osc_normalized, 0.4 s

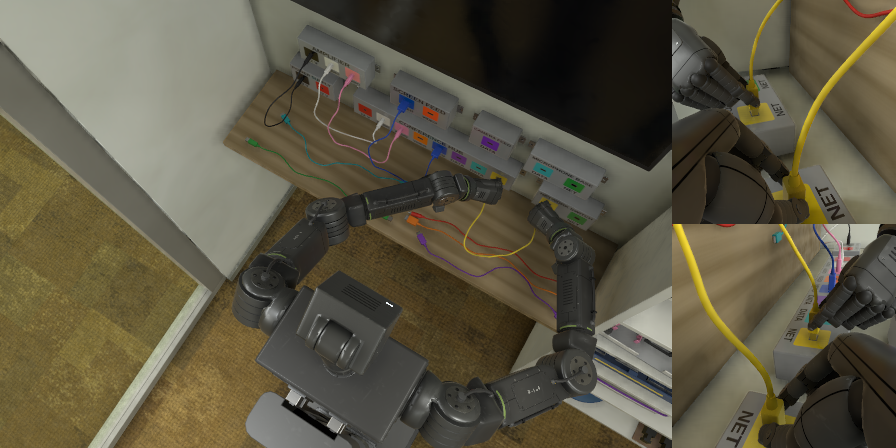R 674 -199 994, 72 0 -69, 0 100 1, 3, tips 13 28 105, 13 51 106, 6 37 55, -9 36 49, -18 35 44. L 673 -54 994, 76 0 -65, 0 100 0, 3, tips 13 -29 104, 13 -51 106, 6 -38 53, -9 -36 47, -18 -35 43. Base. Camera -27 -133 2504, 25 24 -94, 53 -84 -7

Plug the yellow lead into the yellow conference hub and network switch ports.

[0.018, 0.001, 0.001, 0.000, 0.000, 0.000, 1.00, 0.007, 0.016, -0.006, 0.002, -0.021, -0.010, 0.000, 0.000, 0.000, 0.000, 0.000, 0.000, 0.000, 0.000, 0.000, 0.017, 0.004, 0.002, 0.000, 0.000, 0.000, 1.00, 0.000, 0.000, 0.000, 0.000, 0.000, 0.000, 0.000, 0.000, 0.000, 0.000, 0.000, 0.000, 0.000, 0.000, 0.000, 0.000, 0.000, 0.000]
